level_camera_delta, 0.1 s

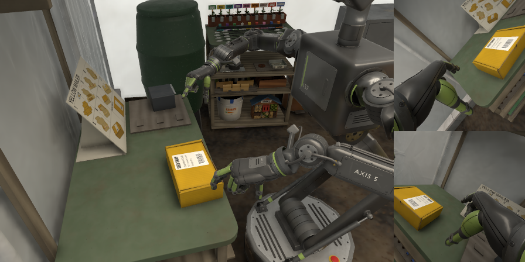R -26 538 945, -25 85 -47, -72 -49 -49, 72, tips 15 -12 123, 15 105 124, 6 44 74, -10 40 66, -22 39 59. L 85 559 499, -24 97 4, 95 24 -18, 96, tips 15 12 123, 24 -106 124, 6 -106 125, -10 -40 67, -22 -39 59. Base. Camera 1504, -2 59 81, 100 3 0

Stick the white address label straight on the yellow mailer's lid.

R500500500500500500499t500500500i500500501m500500500l500500500 L502498492501498502500t500500500i500500500m500500500r500500499l500500500 B500500500
